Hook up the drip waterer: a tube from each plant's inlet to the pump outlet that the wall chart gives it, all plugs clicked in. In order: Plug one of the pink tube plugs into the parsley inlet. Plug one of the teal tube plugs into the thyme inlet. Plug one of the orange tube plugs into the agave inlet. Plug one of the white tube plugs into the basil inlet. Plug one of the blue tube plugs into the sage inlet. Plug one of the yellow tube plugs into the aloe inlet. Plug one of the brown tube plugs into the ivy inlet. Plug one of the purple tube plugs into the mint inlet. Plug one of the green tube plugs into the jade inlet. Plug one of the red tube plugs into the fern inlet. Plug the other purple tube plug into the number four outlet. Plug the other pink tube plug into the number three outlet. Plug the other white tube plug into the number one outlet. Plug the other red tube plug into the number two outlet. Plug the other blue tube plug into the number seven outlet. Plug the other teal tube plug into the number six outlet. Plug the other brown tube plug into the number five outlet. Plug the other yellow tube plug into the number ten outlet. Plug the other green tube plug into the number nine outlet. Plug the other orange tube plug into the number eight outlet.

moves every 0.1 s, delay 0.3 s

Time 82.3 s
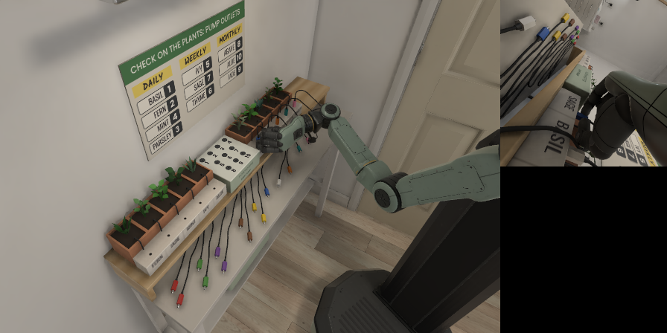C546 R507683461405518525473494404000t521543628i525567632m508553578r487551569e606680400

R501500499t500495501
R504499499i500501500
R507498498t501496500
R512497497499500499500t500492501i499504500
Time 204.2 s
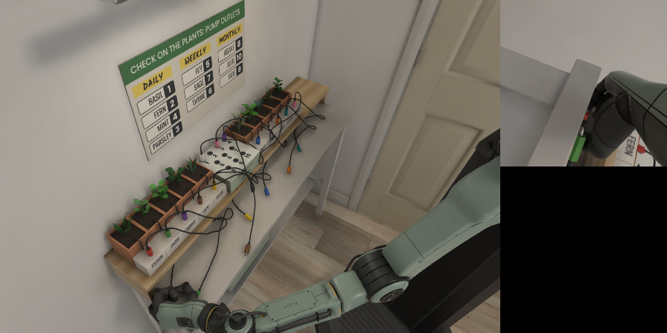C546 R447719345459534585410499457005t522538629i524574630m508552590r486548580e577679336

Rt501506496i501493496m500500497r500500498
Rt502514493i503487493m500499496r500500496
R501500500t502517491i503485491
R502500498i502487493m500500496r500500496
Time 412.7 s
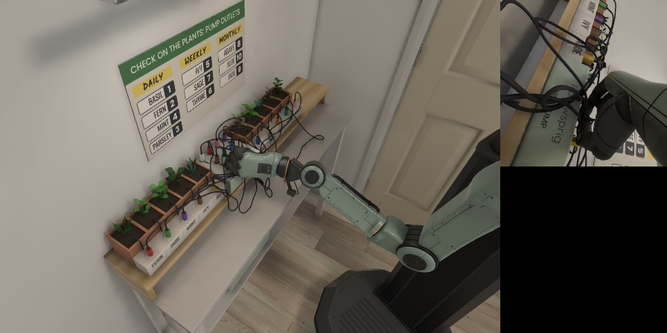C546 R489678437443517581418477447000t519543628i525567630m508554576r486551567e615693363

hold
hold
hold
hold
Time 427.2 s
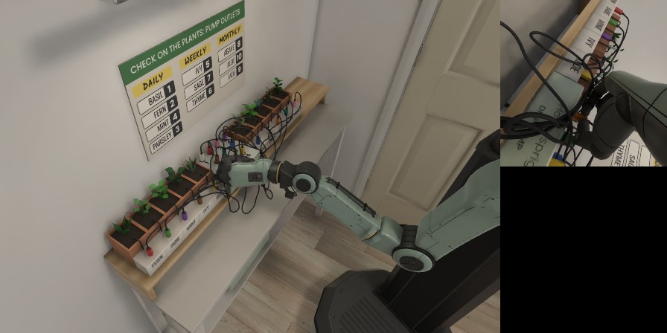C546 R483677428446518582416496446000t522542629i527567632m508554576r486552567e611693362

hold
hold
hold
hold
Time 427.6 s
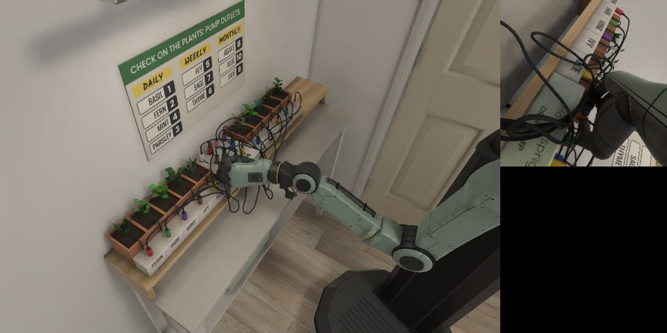C546 R484678428446518582416497446000t520542629i525567633m508554576r486552567e611693362

hold
hold
R500504500500500498500
R499505500500500497500
R499506501
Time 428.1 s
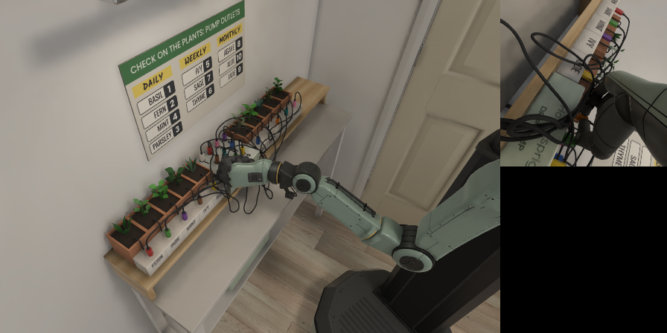C546 R484678428446518582416497446000t520542629i525567633m508554576r486552567e611693362

R499508501501500498500
R499509500
R499511500
R500511501
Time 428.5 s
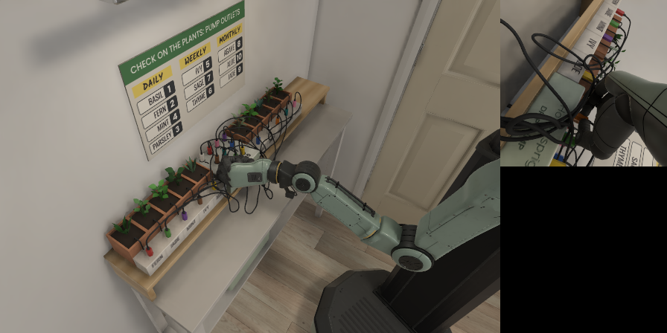C546 R483678428447519582416499446000t520542629i524567633m508554576r486552567e611693363

R500511501
hold
R499509501
hold
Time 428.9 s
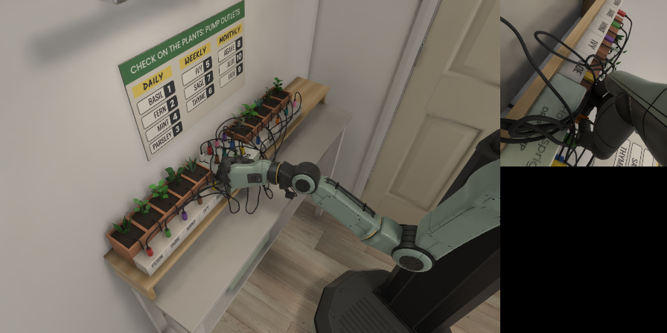C546 R483678428447519582416499446000t520542629i524567633m508554576r486552567e611693363

hold
R500504501
R500501501
R499498501
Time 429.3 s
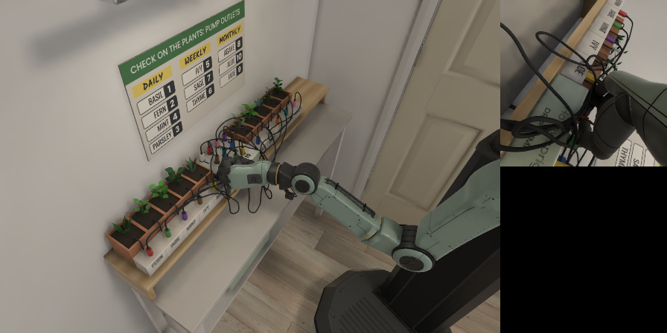C546 R483679428447519582416499446000t520542629i524567633m508554576r486552567e611693362

R500496501
R500496500
hold
hold
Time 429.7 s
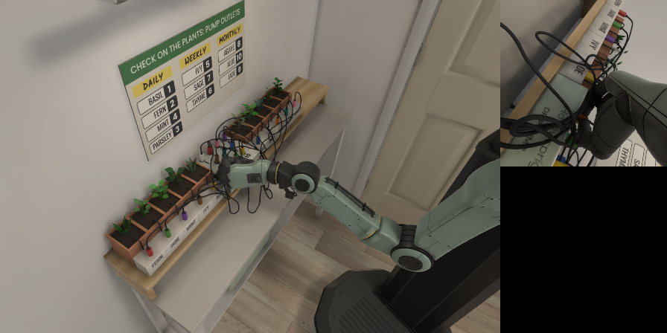C546 R483679428447520582416500446000t521542629i525566633m508554576r486552567e611693363

hold
hold
hold
hold
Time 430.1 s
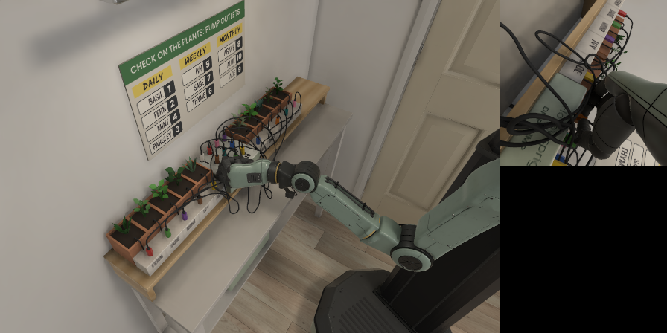C546 R483679428447520582416500446000t522542629i525566632m508554576r486552567e611693363

R500499500
R500502500
R500506500
R500508500
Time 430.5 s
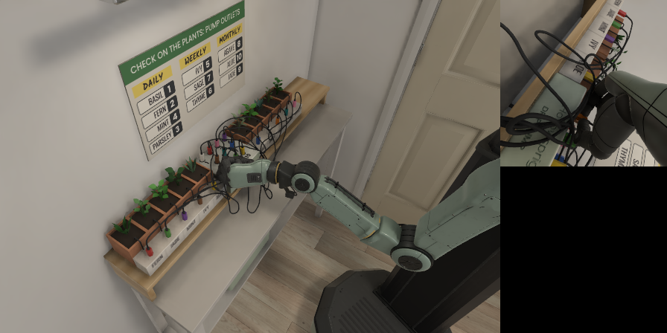C546 R483678428447520582416500446000t522542629i525566632m508554576r486552567e611693363

R500509500
R500507501t503515492i503486490m500499503r501499503
R500504501t502505496i501498495m500500507r501499506
R500503501t501498499i499507498m500499512r500497510
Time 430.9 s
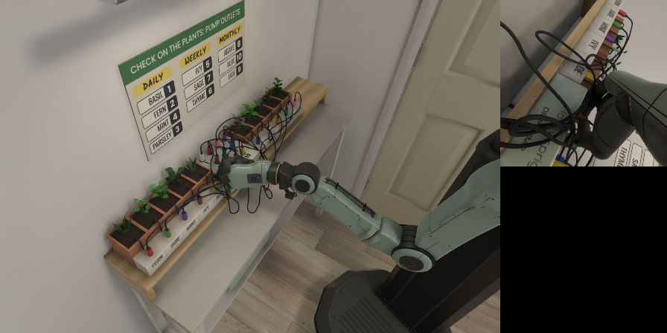C546 R483679428447519582416499446000t521542629i524566633m508554576r486552567e611693362

R500502500t501496500i498508499m500499509r500497508
Ri499507500m499500506r500499506
R500501498i499506500
R502500496m500500501
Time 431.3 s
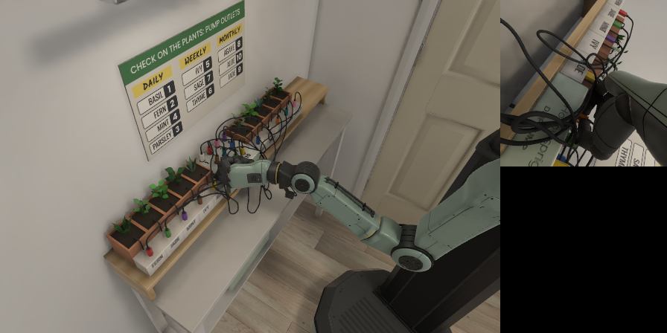C546 R483679428447519582416500446001t522541628i524570630m508553586r486549575e611693363

R504499493t500499500i499504500
R506497488t500496500i499507500
R509495485
R511494483
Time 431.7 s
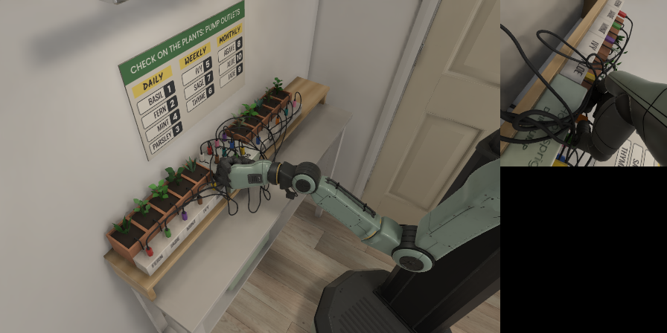C546 R484679427447520582416500446007t522538629i524576630m508553589r487549579e611693362

R511492483
R510493486i500499500
R507495489i500497500
R504497494
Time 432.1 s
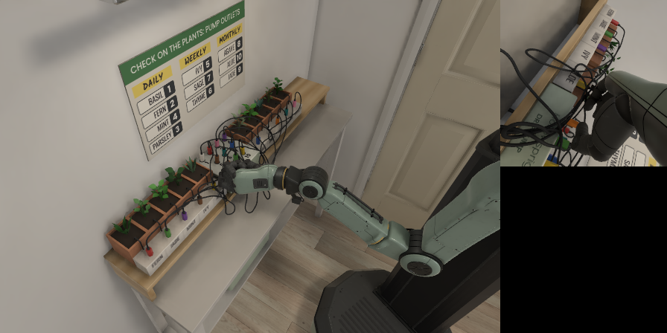C546 R488676421447520582416500446014t522534629i523582630m508553589r487549579e615694360

R501499498i500498500
hold
hold
hold
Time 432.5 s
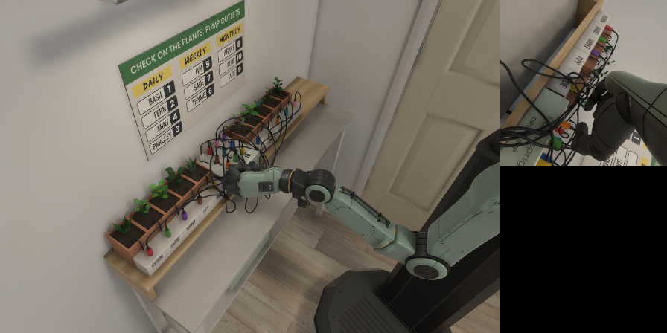C546 R491674417447519582416500446013t522534629i523580630m508552589r487549579e619694358

R505496497t500498500i500501500
R511491494t500495500i499505500
R521484489t500491500i499508500
R530478485t500491501i499508500
R537475482t500495500
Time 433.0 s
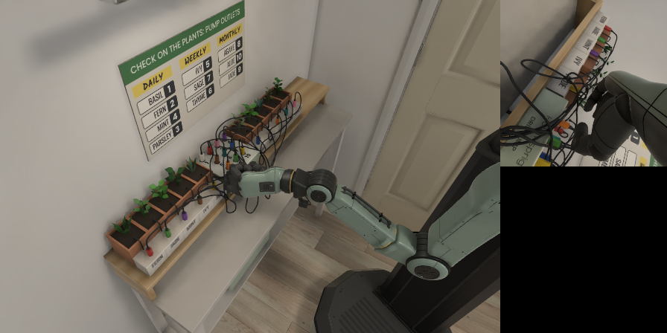C546 R492673416447520582416500446014t522533629i523580630m508552589r487549579e619694357

R539474481
R537476482
R533479484
R524485489
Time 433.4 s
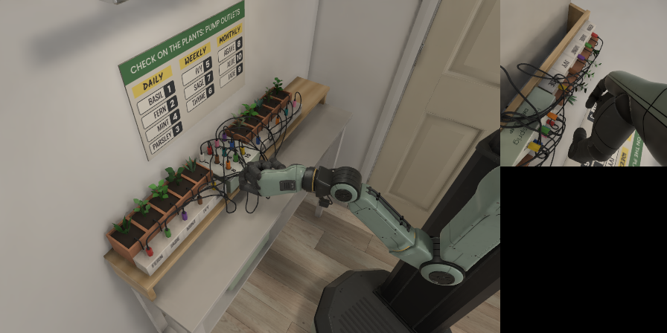C546 R506664409446519582416500445027t522524629i522589630m508552589r487549579e627695354

R514492493
R506497497
hold
hold
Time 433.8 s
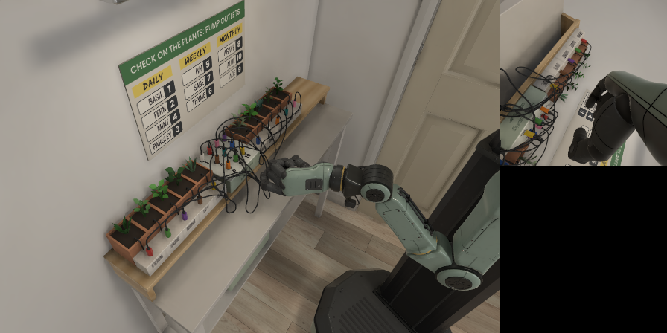C546 R519656403446519582416500445027t522524629i522589630m508552589r487549579e636695351

hold
hold
hold
hold
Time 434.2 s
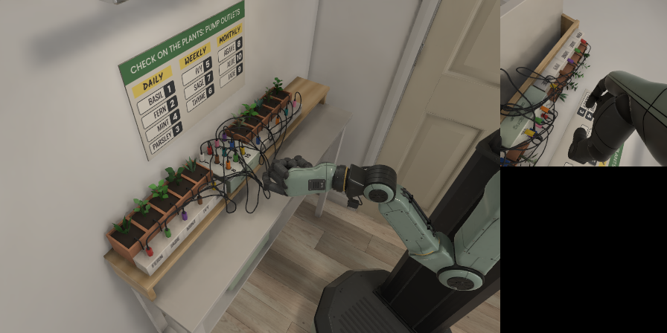C546 R520655402447520582416500446027t522524629i522589630m508552589r487549579e637695351

hold
hold
hold
hold
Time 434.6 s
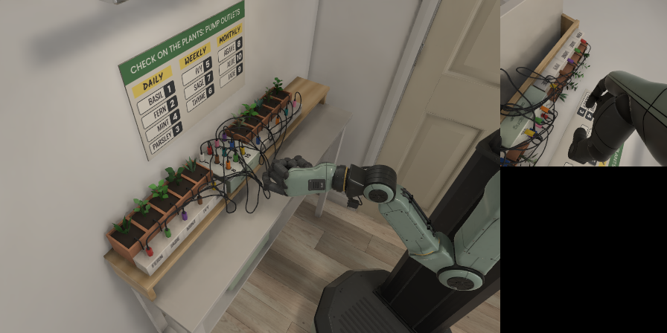C546 R520655402447520582416500446027t522524629i522589630m508552589r487549579e637695351

done
